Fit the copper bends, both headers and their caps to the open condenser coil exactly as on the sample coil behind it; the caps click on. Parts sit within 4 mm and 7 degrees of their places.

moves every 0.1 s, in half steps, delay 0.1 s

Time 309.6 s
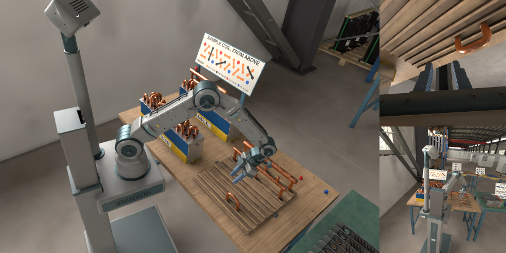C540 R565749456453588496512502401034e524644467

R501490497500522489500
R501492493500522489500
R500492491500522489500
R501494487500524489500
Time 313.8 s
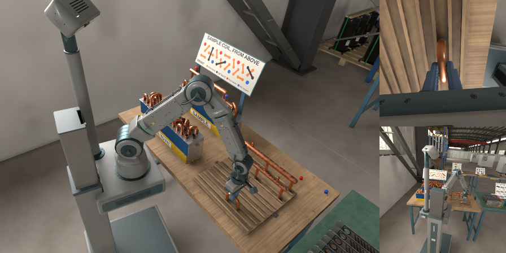C540 R567763439501600500423501436014e517635463

R499466503
R494436511500502500500
R486416523500504500500
R473418549500508500500
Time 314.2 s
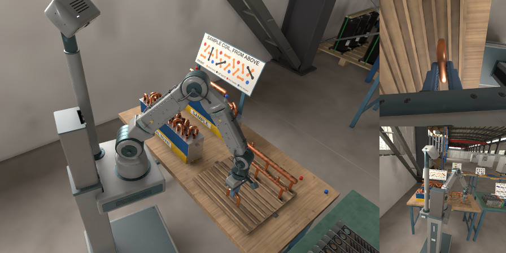C540 R566754441501600500423501436014e513631464

R458434570500514500500
R451446584498516501500
R449448588499518503500
R449450589501518502500
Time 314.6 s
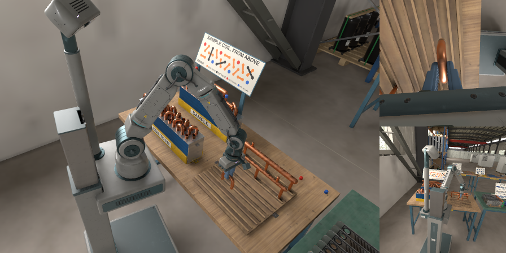C540 R558741455501600500417501444014e499621472

R449450589501518502500
R451452589500518500500
R450452587500518500500
R449452588501518502500
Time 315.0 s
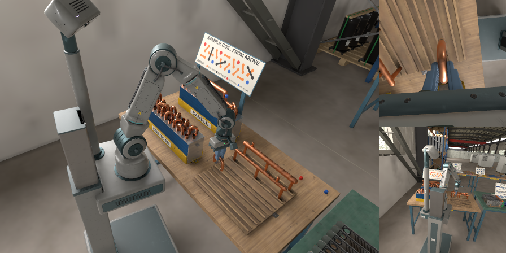C540 R547730474501600500411501455014e483614477

R449450588501518502500
R449450589499518503500
R451450589498518501500
R451452589500518500500
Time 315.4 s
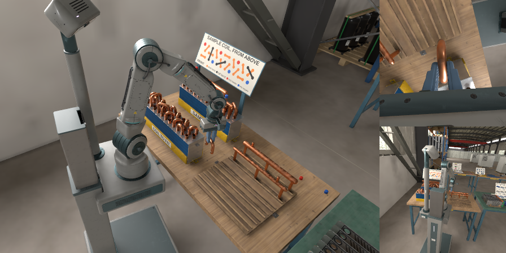C540 R537720492500600500406500467014e469610475

R449454588501520502500
R448460590501520502500
R450468591500518500500
R453484583500514500500
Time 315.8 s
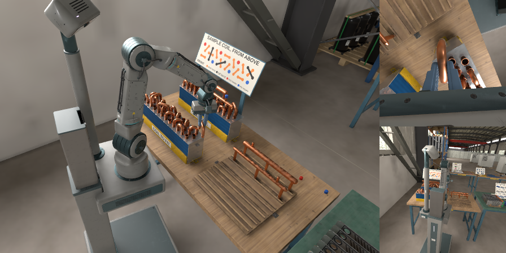C540 R526711510500600500402500480014e461608472

R460502569501510502500
R475530548
R488552527
R493550509
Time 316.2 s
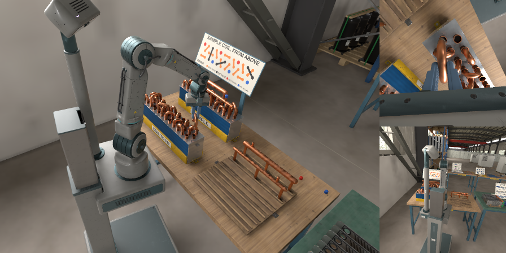C540 R519714523499600500401499486014e461608476

R496534502
R499516498
hold
hold
